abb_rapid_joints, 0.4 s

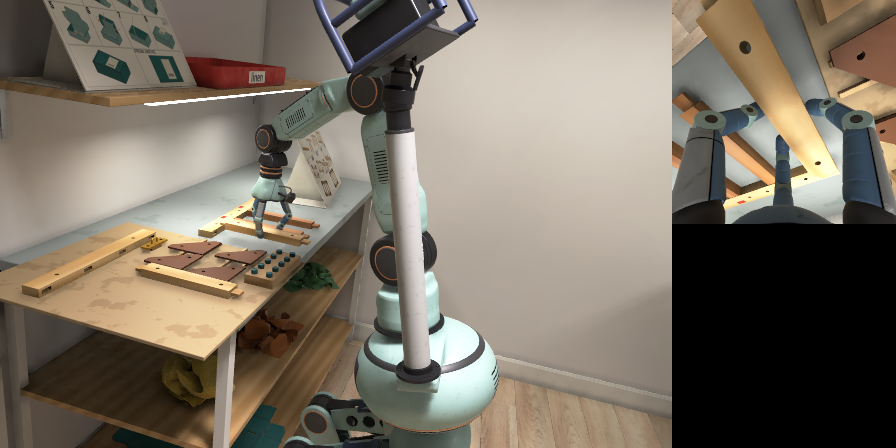R joints 22 -1 113 7 56 -56, 372 -138 51, 0 1 -100, 86 50 0, 48, tips 0 -31 146, 31 18 147, -27 13 145. Torso joints 69. Base. Camera -146 1157 534, 23 -92 -31, -95 -28 12
MoveAbsJ [22.4,-0.6,112.8,6.6,55.7,-55.9], vmax, fine, tool0;
g_MoveTo 48.3;
Set_thumb [0.0,-30.9,145.9];
Set_index [31.2,17.8,147.0];
Set_middle [-26.6,13.1,145.3];
Set_torso [68.9];
Set_base [0.0,0.0,0.0];

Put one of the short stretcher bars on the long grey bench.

MoveAbsJ [22.3,2.5,115.1,6.6,50.3,-56.3], vmax, fine, tool0;
g_MoveTo 33.6;
Set_thumb [0.0,-27.9,145.2];
Set_index [22.0,12.2,144.6];
Set_middle [-21.8,14.2,144.4];
